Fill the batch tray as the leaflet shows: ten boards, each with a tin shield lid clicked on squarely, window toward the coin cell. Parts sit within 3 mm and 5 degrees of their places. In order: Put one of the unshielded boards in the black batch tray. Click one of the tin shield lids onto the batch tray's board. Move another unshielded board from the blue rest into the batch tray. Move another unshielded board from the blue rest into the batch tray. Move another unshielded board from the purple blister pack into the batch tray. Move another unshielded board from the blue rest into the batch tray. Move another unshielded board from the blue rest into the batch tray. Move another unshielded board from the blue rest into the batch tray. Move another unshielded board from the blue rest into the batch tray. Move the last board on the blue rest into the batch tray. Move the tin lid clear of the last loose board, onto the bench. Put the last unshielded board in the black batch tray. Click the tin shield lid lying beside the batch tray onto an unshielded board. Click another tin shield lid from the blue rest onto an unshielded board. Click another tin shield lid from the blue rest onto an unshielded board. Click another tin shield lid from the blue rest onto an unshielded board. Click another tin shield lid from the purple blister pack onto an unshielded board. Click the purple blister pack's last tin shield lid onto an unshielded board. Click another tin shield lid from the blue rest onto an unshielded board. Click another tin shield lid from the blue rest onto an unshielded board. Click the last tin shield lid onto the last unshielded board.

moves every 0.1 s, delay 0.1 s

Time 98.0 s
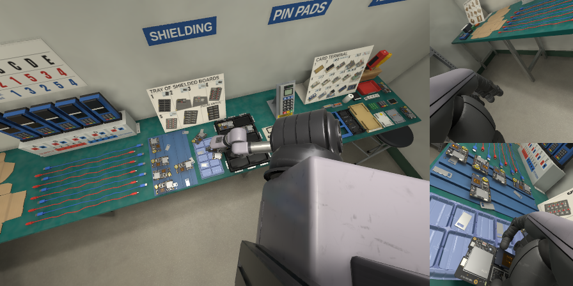C566 R507714334502600500400502504027t515518608i523575610m505545564r488542558l472540552e598622318 L444676156500600500597500475096t515512623i526395624m505394625r484394622l460398603e537618107 E424566

R529499515499470499500
R528499514499472499500
R528500513498472499500
R527500513498473499500
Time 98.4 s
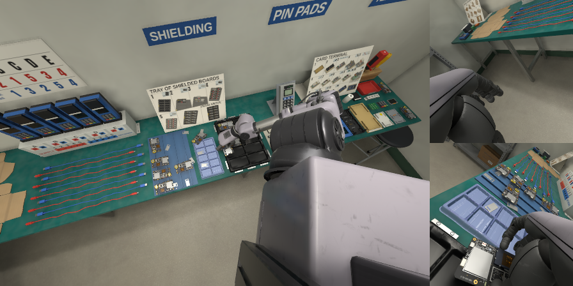C566 R520714340503600501408503461026t516518608i523575610m505545564r488542558l472540552e593604341 L444676156500600500597500475096t515512623i526395624m505394625r484394622l460398603e537618107 E424566

R528500514498471499500
R530501514498468500500
R531500515497466500500
R533501515497466499500
